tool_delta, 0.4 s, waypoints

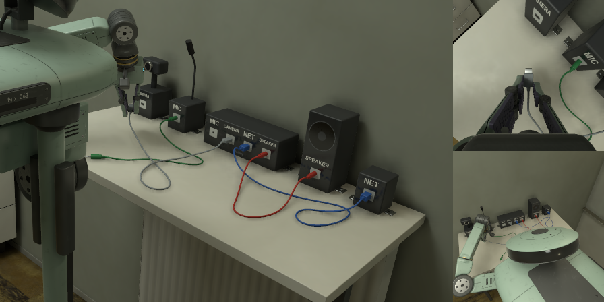R -210 510 1489, 7 95 32, 99 -10 6, 16. Base. Camera 592, 4 38 92, 99 -11 0

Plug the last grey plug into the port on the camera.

R568472528494491566493 B500500500
